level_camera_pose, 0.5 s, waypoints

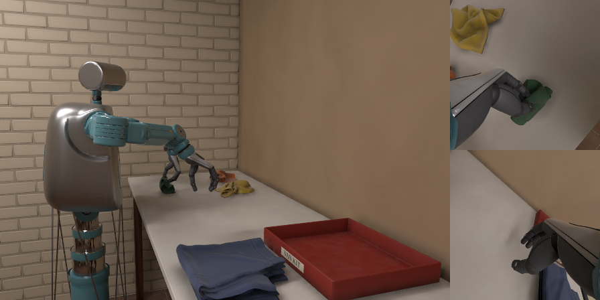R -80 336 1370, 1 100 0, 99 0 17, 42, tips 16 19 124, 21 75 125, 4 75 125. L -314 445 1997, -61 79 -5, -79 -61 -6, 7, tips 15 -34 125, 21 -56 126, 4 -57 126. Base. Camera 520, 0 14 99, 100 -1 0
R480584593501600500599500517042t500500500i500500500m500500500 L421611749439579495421439494007t500500500i500500500m500500500 B500500500

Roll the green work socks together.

R480584592500600500599500517042i500500499 L428612750419558493442419495000t500497499i500501499m500501500
